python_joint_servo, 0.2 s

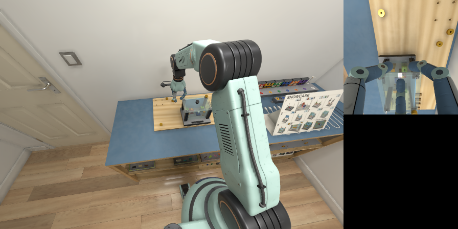R joints -9 39 79 -1 59 41, 581 93 218, -1 0 -100, 85 -53 -1, 34, tips 0 -25 147, 22 13 147, -22 13 147. Torso joints 321. Base. Head -7 53. Camera 42 201 764, 60 -8 -80, -13 -99 0
arm.servo_j([-0.159, 0.680, 1.373, -0.012, 1.029, 0.718])
arm.gripper.move(0.034)
arm.move_thumb(0.000, -0.025, 0.147)
arm.move_index(0.022, 0.013, 0.147)
arm.move_middle(-0.022, 0.013, 0.147)
torso.move(0.321)
base.move(0.000, 0.000, 0.000)
head.move(-0.130, 0.925)

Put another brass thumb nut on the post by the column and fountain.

arm.move_index(0.022, 0.012, 0.147)
base.move(0.000, 0.031, 0.000)
